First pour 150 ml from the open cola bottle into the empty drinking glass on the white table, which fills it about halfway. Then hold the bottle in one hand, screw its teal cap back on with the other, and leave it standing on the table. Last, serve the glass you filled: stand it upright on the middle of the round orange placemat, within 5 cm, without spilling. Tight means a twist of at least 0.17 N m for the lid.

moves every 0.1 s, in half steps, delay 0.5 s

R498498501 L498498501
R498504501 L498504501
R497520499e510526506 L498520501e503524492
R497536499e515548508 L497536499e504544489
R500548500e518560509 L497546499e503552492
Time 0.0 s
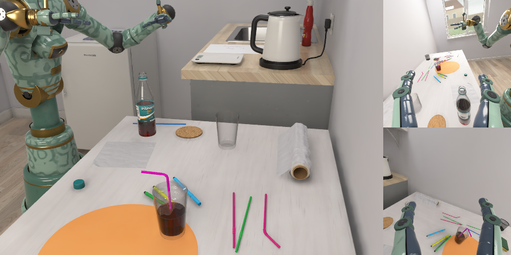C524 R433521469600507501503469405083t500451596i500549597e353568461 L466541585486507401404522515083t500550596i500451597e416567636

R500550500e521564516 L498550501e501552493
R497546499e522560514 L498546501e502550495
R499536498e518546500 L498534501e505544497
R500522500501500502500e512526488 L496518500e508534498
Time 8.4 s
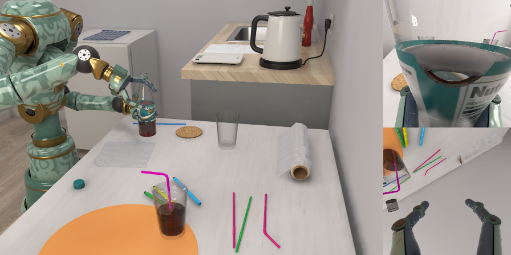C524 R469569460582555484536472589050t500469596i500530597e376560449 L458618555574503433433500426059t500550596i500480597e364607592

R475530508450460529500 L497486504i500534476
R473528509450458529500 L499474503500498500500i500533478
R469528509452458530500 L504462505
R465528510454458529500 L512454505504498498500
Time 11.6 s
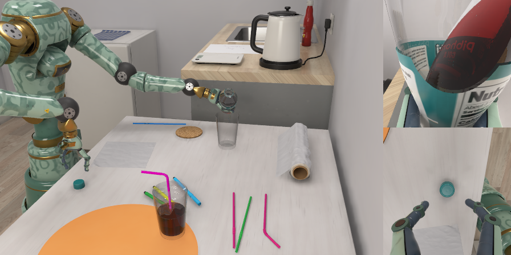C524 R414622472500600500403500522050t500469596i500530597e361554446 L534612568593531478462580452034t500532599i500486595e432587587

hold
hold
R496500502 L495500503506500499500
R498504501 L494506501511500499500
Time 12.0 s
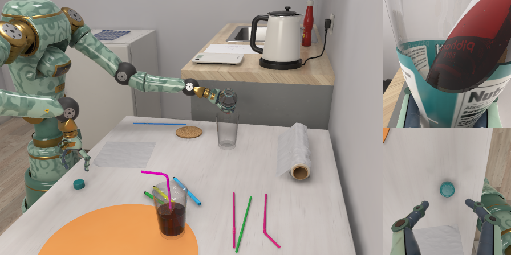C524 R414621472500600500403501522050t500469596i500530597e361554446 L534613568593531478462579452034t500532599i500486595e432587587

R498518501 L495512503517502498500
R498530501501500502500 L496510506521502498500
R498536501 L496498511528500498500
R498538501 L496484511530500498500
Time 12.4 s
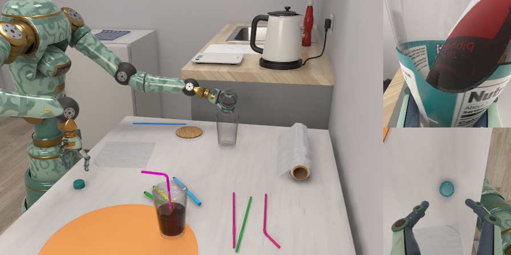C524 R414622472500600500403500522050t500469596i500530597e361554446 L534613569593531478463580454034t500532599i500486595e432587587

R498534501 L496472511532500498500
R498526501 L496466511532498498500
R498518501 L497468508529498499500t500473496i500539469
R499512503 L496472506522500500500t500469489i500539468
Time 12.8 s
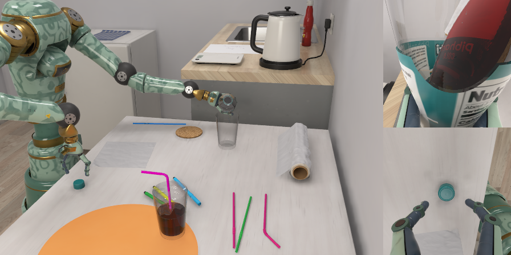C524 R414627472500600500403500522050t500469596i500530597e363557447 L533615569593532483463587467035t500532599i500486595e432587586

R499508503 L498478505515500499500
R499506503 L497484504511500499500
R498504501 L497488504506500499500t500473491i500540468
L496492502504500500500
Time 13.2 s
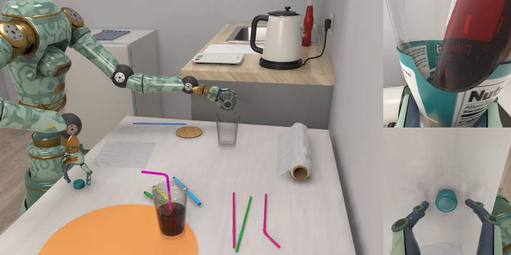C524 R414634472499600500403499522050t500469596i500530597e364560448 L533609571593534491465593487034t500531599i500487595e430588582

L498494501
L498494501
L498494501502500499500t500474491i500540466
hold
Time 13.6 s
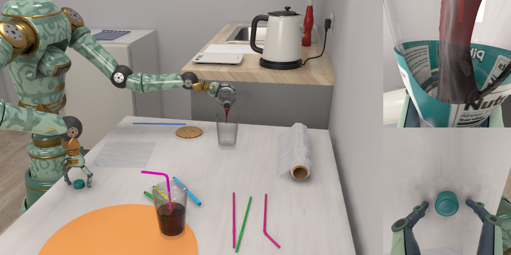C524 R414635472500600500403500522050t500469596i500530596e364561448 L533606572594534494465594496025t500525595i500489595e430588581

L496494502
Ri500499501 L496494502501500502500
hold
L498494501
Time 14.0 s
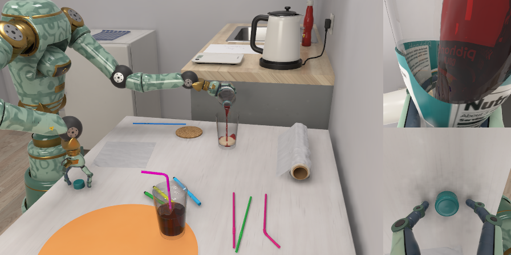C524 R414635472500600500403500522050t500470596i500531596e364561448 L533606572594534494466594498025t500525595i500489595e430588581

L498494501500500500500
L498496501502500499500
Ri500499501 L496496502
hold
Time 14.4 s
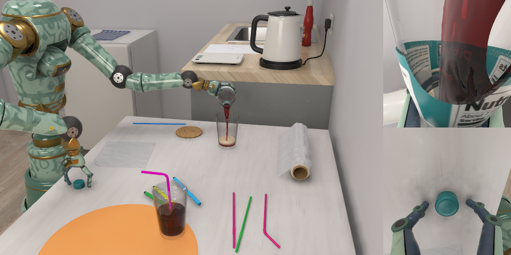C524 R414635472500600500403500522050t500470596i500531596e364561448 L533605572594535495465594499025t500525595i500489595e429588581

hold
L499496503
L499494503503500501500
hold
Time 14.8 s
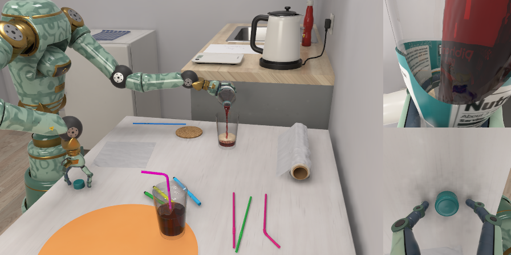C524 R414635472500600500403500522050t500470596i500531596e364561448 L533605572594534495466594500025t500525595i500489595e429588581

hold
Ri500499501 L498494501
Ri500499502 L498494501500500500500
hold
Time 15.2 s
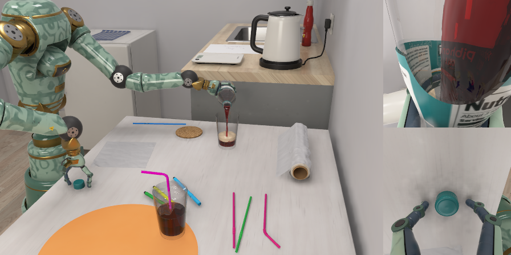C524 R414635472499600500403499522050t500469596i500530596e364561448 L533605572594534495466594501025t500525595i500489595e430588581

Rt500499500 L496496502502500499500
L496494502
Rt500501500i500499501
Rt500501500
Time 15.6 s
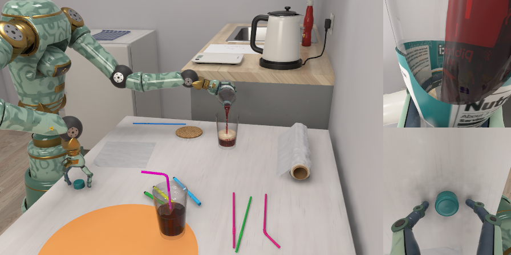C524 R414635472499600500403499522050t500469596i500530597e364561448 L533604572594534496466594501025t500525595i500489595e430588580

hold
hold
hold
L498496501503500501500
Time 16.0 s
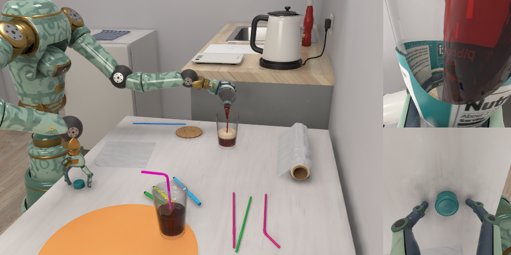C524 R414635472499600500403499522050t500469596i500530597e365561448 L533604572594534496466594502025t500525595i500489595e429588580

Ri500499500 L500496500
hold
hold
hold
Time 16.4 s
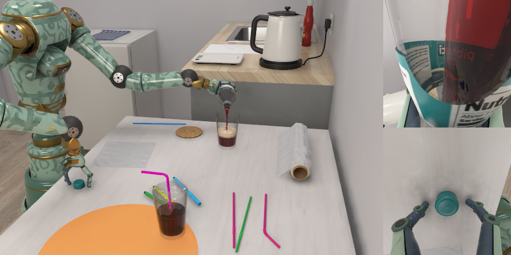C524 R414635472499600500403499522050t500470596i500530597e365561448 L533604572594534496466594502025t500525595i500489595e429588580

Rt500499500
Ri500499501
R496502502t500504500i500494500
R496496502
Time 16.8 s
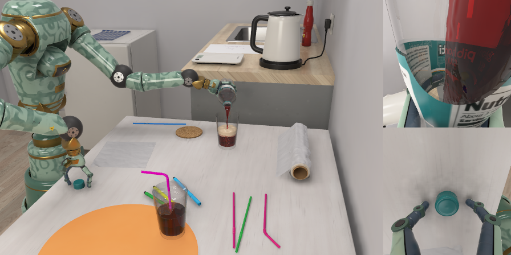C524 R414635472499600500403499522050t500470596i500530597e364561448 L533604572594534496466594503025t500525595i500489595e430587580

R497494499 L496496502
Rt500505500i500495500 L496496502
Rt500505500i500495500
Rt500505500i500495500
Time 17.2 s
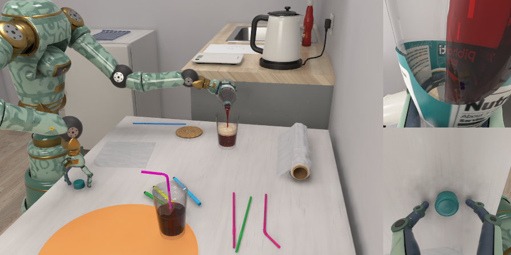C524 R414635472499600500403499522049t500470596i500530597e364561448 L533604572594534496466594503025t500525595i500489595e430587580

Rt500505500i500495500
Rt500505500i500495500 L497500504498500501500
Rt500505500i500495500 L497504504494500501500
Rt500504499i500493499 L496510502489500501500
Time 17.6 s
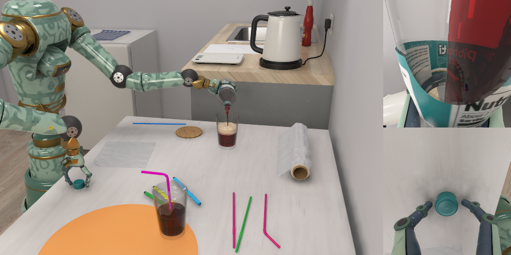C524 R414634472500600500403500522036t500476596i500523597e364561448 L533604571594534496466594503025t500525595i500489595e430588580

Rt500516494i500476490 L496518502481500503500
R499496503t500526486i500464476 L496528500475500503500
R499486503t500529483i500461471 L496534497468500502500
R500472504t500530482 L497536495465500502500
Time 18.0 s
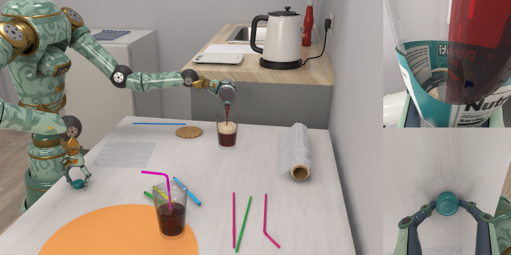C524 R414634472500600500403500522028t500481597i500520597e364560448 L533604572594534496466594502025t500525595i500489595e430588580

R501458511500496500500t500529483 L497530495466500503500
R506442522500492500500 L496524493466500503500
R514428538500486500500i500461471 L495514494466500503500
R521422552500478500500 L492502493466502503500
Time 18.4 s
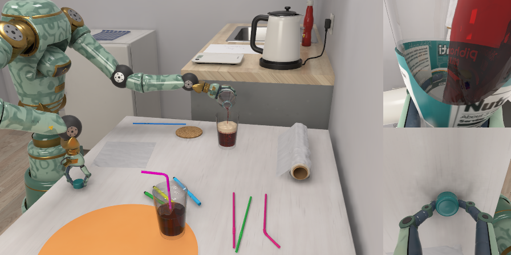C524 R414633472499600500403500522024t500482596i500518596e364560448 L533610571593535490464592485025t500525595i500489595e430588582

R526420563500472500500 L481490494466504503500
R529420568500470500500e556506506 L466478494466508503500
R529420573500470500500 L449472492467512505500
R529420573499470498500 L432468489468516507500e443548519
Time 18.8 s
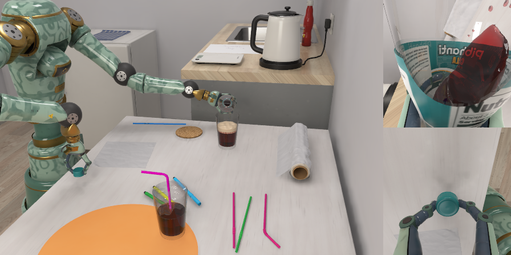C524 R416622476500600500401500517024t500483596i500518596e364557447 L533616569593532481463585463025t500525595i500489595e432587586

R529420573499470498500 L420468488468520507500e436544520
R529420573500470500500 L413470487470522506500
R531420572500470500500e593482535 L413474487470522508500
R531420572502470499500e589454536 L413476487470524508500
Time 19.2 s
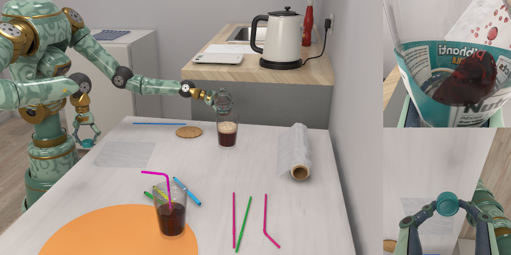C524 R422605490500600500400500496024t500483596i500518596e375558448 L527613567590529469458572445025t500525595i500489595e425594590

R528420571500470500500e584432539 L414480489470524510500
R527422569500470500500e576426545 L414482489472524511500
R526432563500474500500e559426543 L414488489472524511500
R521446552500478500500e544444541 L412490488473524513500e447514519
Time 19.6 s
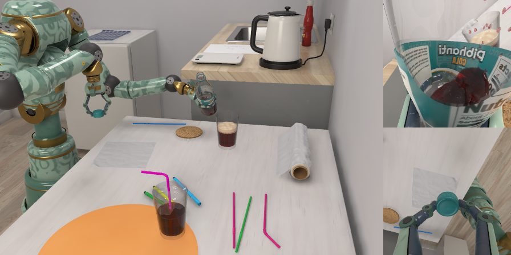C524 R428588505500600500404500474024t500483596i500518596e393557454 L509607563583524450446555437025t500525595i500489595e411603595

R515462539500486500500 L412494488474524515500
R509478527500492500500 L413498487475524517500
R506488517 L413500487477524516500
R503496512 L413506487477526516500
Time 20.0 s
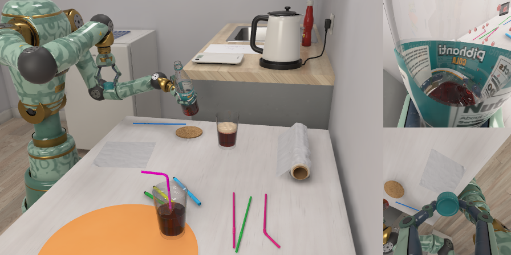C524 R435572519500600500411500454024t500483596i500518596e409542463 L491603560571518432431537438025t500525595i500489595e399607601

R503498510 L419512489478524515500
R503500512 L430518490482522513500
R506500517502496499500 L446528491487516511500
R512500530500492500500 L466538494493510508500
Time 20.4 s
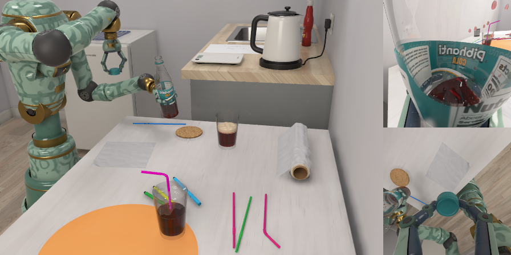C524 R437567526500600500415500447024t500483596i500518596e414537469 L472603557556511418417517446025t500525595i500489595e387609605

R518498547500486500500 L482542500
R527498565500478500500 L494540501
R532498575500472500500 L498532501
R533498582499470498500 L498522501
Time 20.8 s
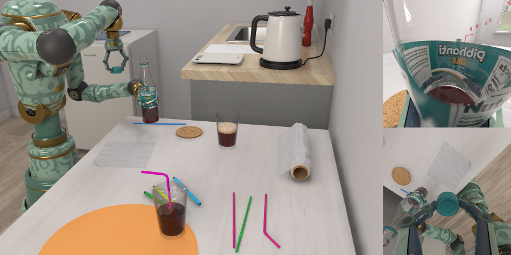C524 R439567528501600500416500446024t500483596i500518596e416537471 L457607554542504409409502458025t500525595i500489595e377608606

R532498578499472498500 L498512501
R527500569500476500500
R523502556502480499500 L497500499
R517502539502484499500
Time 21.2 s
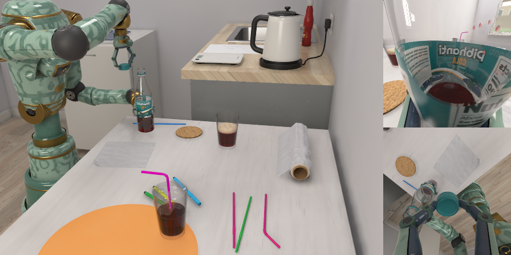C524 R444567541500600500424500434024t500483596i500518596e423537483 L455616554540503408408500460025t500525595i500489595e376609605

R510502524500490500500
R503500512
R500498504501498497500
hold
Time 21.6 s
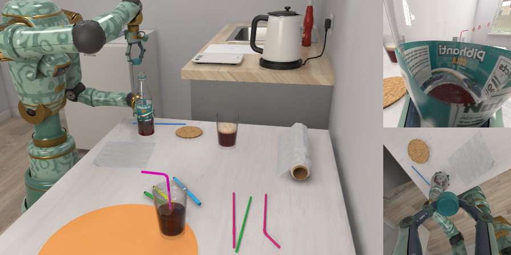C524 R451567556500600500438500422024t500483596i500518596e428536498 L455617554540503408408500460025t500525595i500489595e376609604

R497498499500500500500
hold
hold
hold
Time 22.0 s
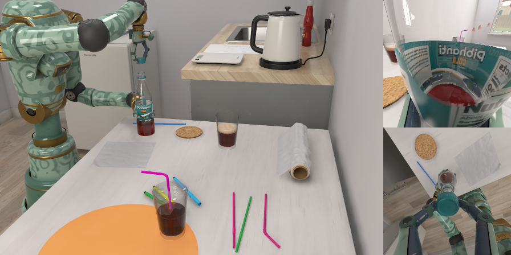C524 R453568560501600500442500419024t500483596i500518596e429536502 L455618554540503408408500460025t500525595i500489595e376609604

R496500497
R496500495
hold
R496498497
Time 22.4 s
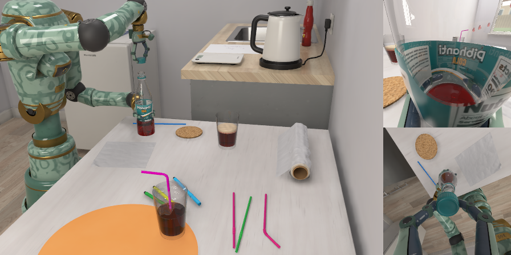C524 R453567560501600500442500419024t500483596i500518596e429536502 L455618554540503408408500460025t500525595i500489595e376609604

hold
hold
R497500499
R497504499e500498500
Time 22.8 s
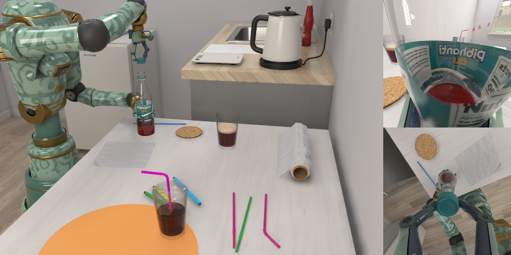C524 R453568559501600500442500419024t500483596i500518596e429536502 L455618554540503408408500460025t500525595i500489595e376609604

R496512500e500498500
R496518500e500506500
R496522500 Le505504496
R496524500
